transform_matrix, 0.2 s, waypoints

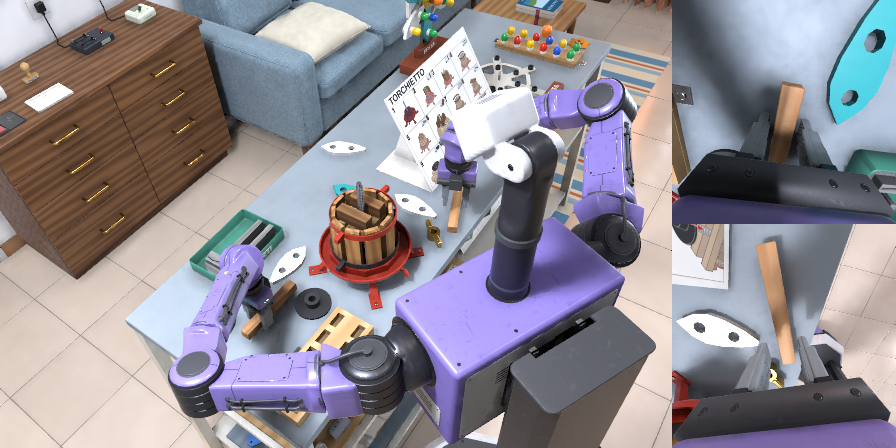R 516 -267 69, 0 1 -100, -68 -73 -1, 40. L 501 318 17, 0 0 -100, 91 41 0, 40. Base. Camera -359 457 1206, 63 -27 -73, -49 -87 -10
right matrix: 0.732 -0.681 0.004 0.516 -0.681 -0.732 0.005 -0.267 -0.001 -0.006 -1.000 0.069; gripper: 0.040
left matrix: -0.405 0.914 0.001 0.501 0.914 0.405 -0.002 0.318 -0.002 0.000 -1.000 0.017; gripper: 0.040
base: 0.000 0.000 0.000

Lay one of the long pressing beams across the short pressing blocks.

right matrix: 0.732 -0.681 0.004 0.517 -0.681 -0.732 0.005 -0.267 -0.001 -0.006 -1.000 0.047
left matrix: -0.407 0.913 0.003 0.489 0.913 0.407 -0.004 0.316 -0.004 0.001 -1.000 0.040; gripper: 0.000
